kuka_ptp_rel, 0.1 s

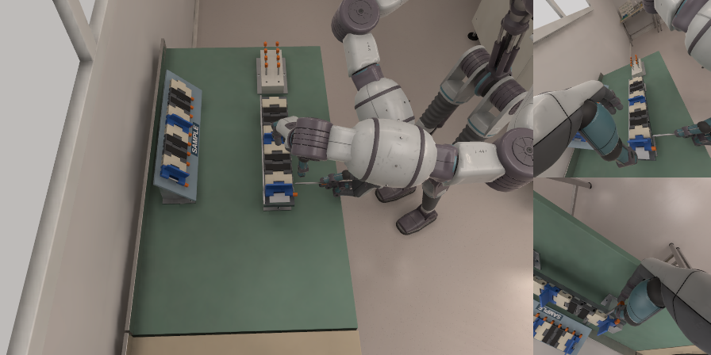R joints 91 -6 -118 83 39 -91 -52, 686 151 77, 91 -40 -4, -4 1 -100, 0, tips 22 43 153, 25 69 155, 9 56 78. L joints 92 34 -75 68 111 -77 -61, 801 126 269, 0 0 -100, 3 100 0, 94, tips 21 0 153, 30 -115 155, 6 -115 155. Torso joints 548. Base. Camera 1165 728 1282, -23 -47 -85, -91 42 1

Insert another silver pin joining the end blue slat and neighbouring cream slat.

R: PTP_REL {A1 -0.55, A2 0.43, A3 0.69, A4 -0.30, A5 -0.69, A6 0.01, A7 -0.80}
L: PTP_REL {A1 -0.10, A2 -0.08, A3 -0.04, A4 -0.14, A5 0.01, A6 0.01, A7 -0.07}
L: GRIP(94.6)
